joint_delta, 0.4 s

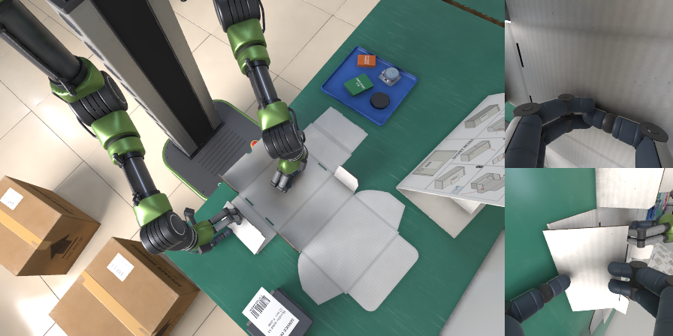R joints 22 -7 91 12 -75 -99, 451 -228 34, 32 71 -62, 5 64 76, 42, tips 0 -30 130, 12 30 130, -12 29 131. L joints -32 10 71 -17 -82 -54, 486 -47 0, 14 -43 -89, 8 90 -42, 0, tips 0 2 124, 12 -3 125, -12 -1 128. Torso joints 688. Base. Camera 627 -229 846, -29 18 -94, 76 64 -11

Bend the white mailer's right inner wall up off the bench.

R385463551286527640502t500498501i500500500m500501500 L500500488500512503500t500492494i500507499m500507495 B500500500
